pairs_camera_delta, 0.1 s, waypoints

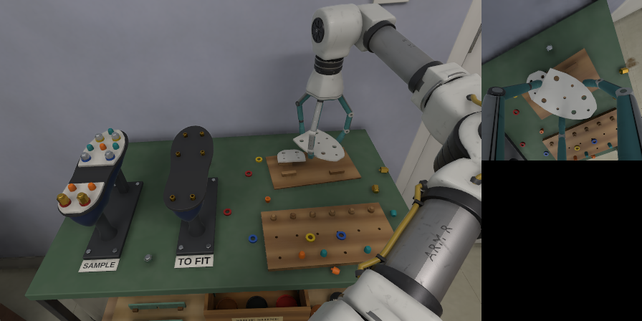R 201 -50 783, 5 74 67, 57 53 -63, 97, tips 0 -53 199, 48 29 199, -48 28 199. Base. Camera 590, -6 -74 -67

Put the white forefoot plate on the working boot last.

position x=-42 y=-10 z=-24 rotation rx=-1.3 ry=-15.4 rz=-13.9 grip=-14 thumb thumb_x=+0 thumb_y=+10 thumb_z=-1 index index_x=-17 index_y=-8 index_z=-1 middle middle_x=+16 middle_y=-8 middle_z=-1 | base forward=+0 left=+0 turn_left=+0.0
